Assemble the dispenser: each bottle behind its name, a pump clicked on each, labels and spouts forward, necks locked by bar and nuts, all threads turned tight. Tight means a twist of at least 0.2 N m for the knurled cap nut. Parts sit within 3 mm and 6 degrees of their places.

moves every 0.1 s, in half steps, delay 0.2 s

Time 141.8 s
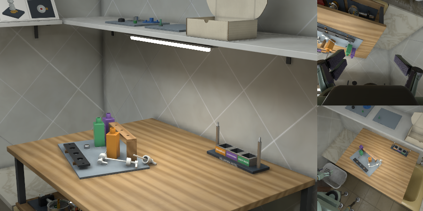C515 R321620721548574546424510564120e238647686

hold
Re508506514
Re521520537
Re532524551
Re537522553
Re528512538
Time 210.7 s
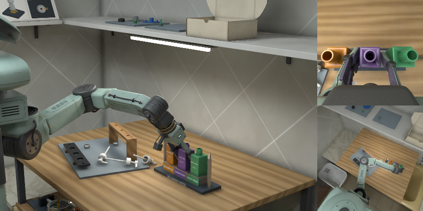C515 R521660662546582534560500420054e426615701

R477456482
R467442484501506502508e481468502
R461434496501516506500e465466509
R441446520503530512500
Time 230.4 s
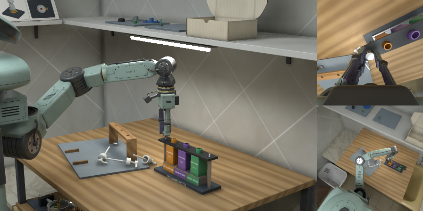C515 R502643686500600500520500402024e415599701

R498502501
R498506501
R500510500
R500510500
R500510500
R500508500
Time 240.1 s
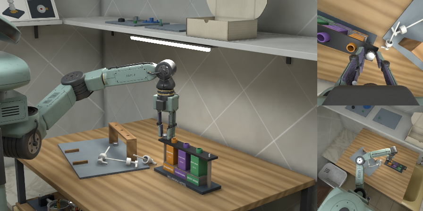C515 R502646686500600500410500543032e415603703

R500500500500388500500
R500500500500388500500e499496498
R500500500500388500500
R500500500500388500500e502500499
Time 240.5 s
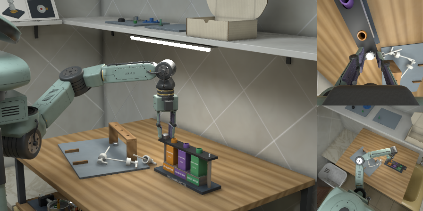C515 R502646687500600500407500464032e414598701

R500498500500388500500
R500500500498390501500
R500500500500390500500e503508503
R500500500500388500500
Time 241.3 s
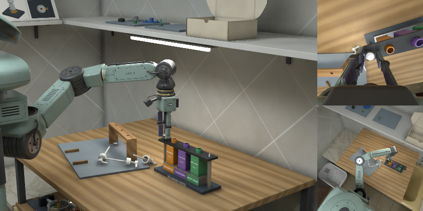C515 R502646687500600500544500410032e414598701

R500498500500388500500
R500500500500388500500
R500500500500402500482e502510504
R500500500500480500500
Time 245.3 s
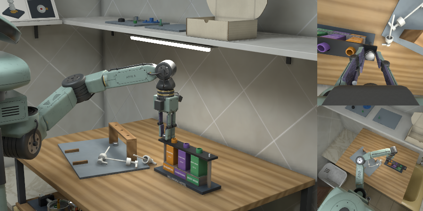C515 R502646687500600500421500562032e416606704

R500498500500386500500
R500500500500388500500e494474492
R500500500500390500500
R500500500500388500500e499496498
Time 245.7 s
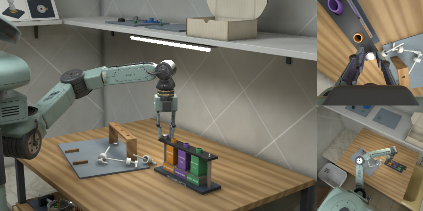C515 R502646687500600500401500483032e415601702

R500500500500390500500
R500500500500388500500e501502502
R500498500500388500500
R500500500500386500500
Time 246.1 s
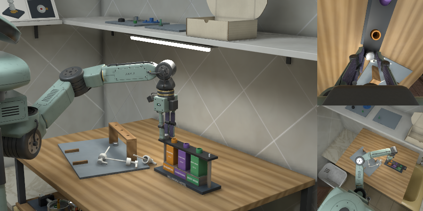C515 R502646687500600500445500417032e414599701

R500500500500390500500e501506502
R500500500500388500500
R500502500500386500500
R500500500500390500500e499502503
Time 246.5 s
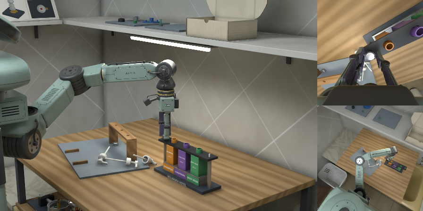C515 R502646687500600500523500403032e414598701

R500500500500388500500
R500500500500388500500e499504503
R500500500500390500500
R498500501500402500482
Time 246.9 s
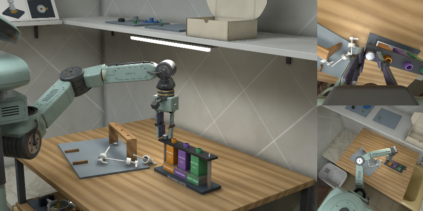C515 R502646687500600500588500452032e414598701

R500500500500478500500
R500500500500562500500
R500500500500604500500
R500500500500612500500e504524509
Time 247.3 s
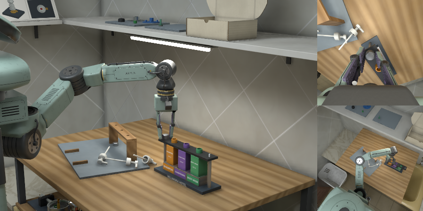C515 R502646687500600500600500505026e414598701

R500500500500612500500
R500500500500614500500e505520506
R500500500500612500500
R500500500500610500500e504518505
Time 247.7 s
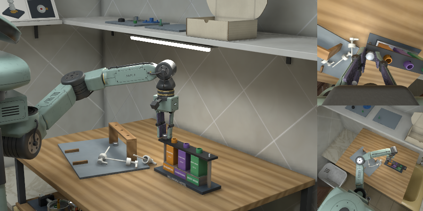C515 R502646687500600500574500433024e416604703

R500500500498612501500
R500500500498610501500e503516503
R500500500500612500500e500500500
R500502500500612500500e496490500
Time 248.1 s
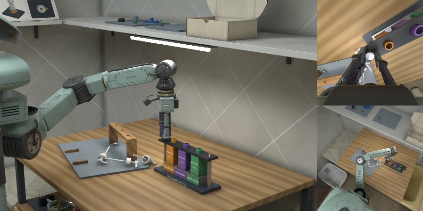C515 R502646687500600500501500400024e417608704

R500502500500612500500
R500502500498612501500e503512503
R500502500498614501500e497492499
R500502500500610500500e495488498
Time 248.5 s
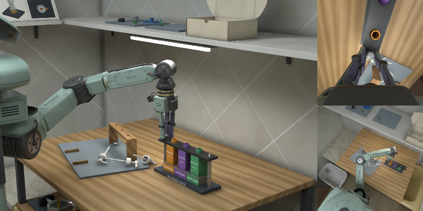C515 R502646686500600500428500431024e417608704

R500502500500612500500
R500502500500612500500e501508502
R500502500500610500500e499490498
R500502500500612500500e497492499
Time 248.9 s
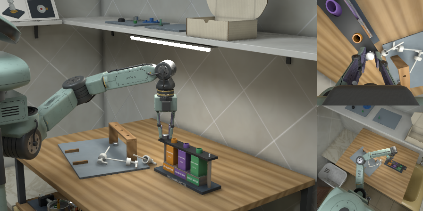C515 R502646687500600500400500507024e417609704

R500502500500612500500
R502502499500612500500e508518503
R502502499500614500500
R502502499500606500500e507516501
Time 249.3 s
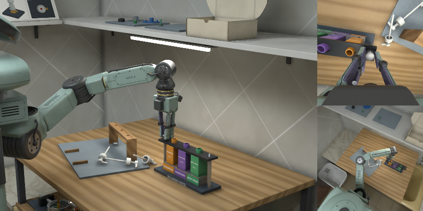C515 R502646687500600500436500577024e417609704

R502502499500568500500
R500502500500526500500
hold
hold
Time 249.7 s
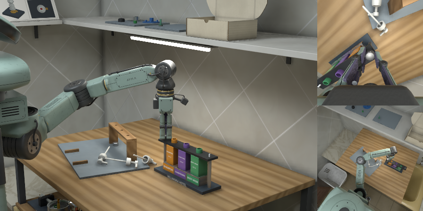C515 R502646687500600500500500600024e418612705

R502502499500454500510
R502502499500408500508e497484497
R502500499500386500500
R498498501500388500500e495480498
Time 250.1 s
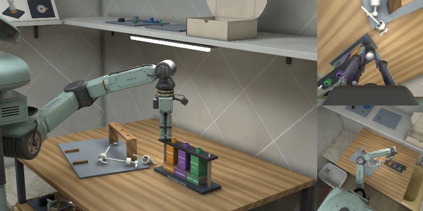C515 R502646687500600500492500600024e418612705

R498500501500386500500
R500500500500390500500e494480496
R500500500500388500500
R500498500500388500500e495476494
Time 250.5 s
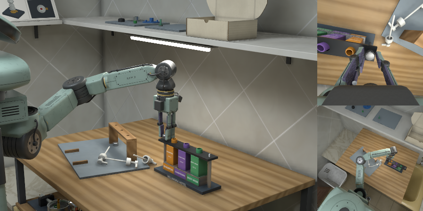C515 R502646687500600500421500561032e416608704

R500498500500386500500
R500500500500390500500e495476494
R500500500500388500500
R500500500500390500500e494474492
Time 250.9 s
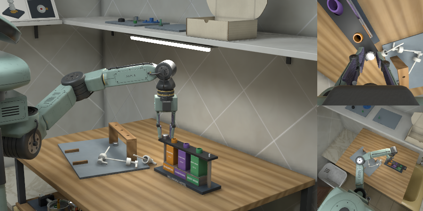C515 R502646686500600500401500483032e415604703

R500500500500390500500
R500500500500386500500e499498498
R500500500500388500500
R500500500500390500500
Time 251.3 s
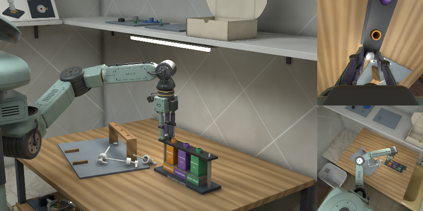C515 R502646687500600500445500416032e414598701

R500498500500390500500e498500501
R500500500500388500500
R500502500500390500500e502508504
R500500500500388500500
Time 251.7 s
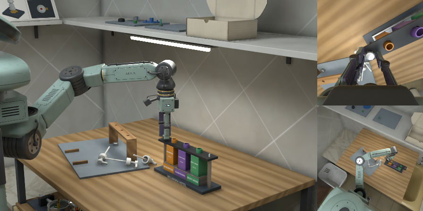C515 R502646686500600500525500403032e414598701

R500500500500388500500
R500500500500386500500e500500500
R500500500500386500500
R500502500500404500482e498502501
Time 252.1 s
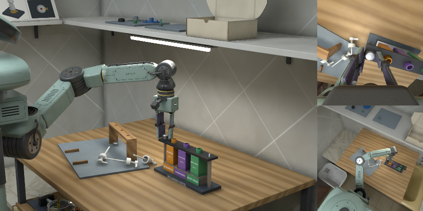C515 R502646687500600500587500451032e414598701

R500500500500480500500
R500500500500564500500
R501500502500604500500
R500500500500610500500e505522506
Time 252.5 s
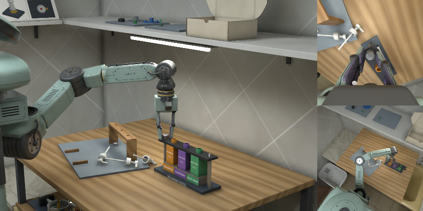C515 R502646686500600500600500505028e414600702

R500500500500612500500
R500500500500612500500e504518505
R500500500500612500500
R500500500500614500500e504518505
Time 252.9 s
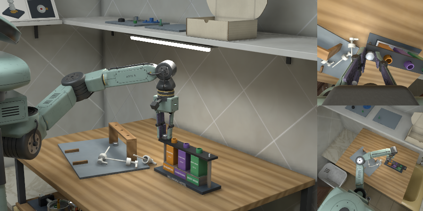C515 R502646686500600500574500433024e416605703

R500500500500610500500
R500500500500610500500e500500500
R500500500498610501500e497488497
R500500500498614501500
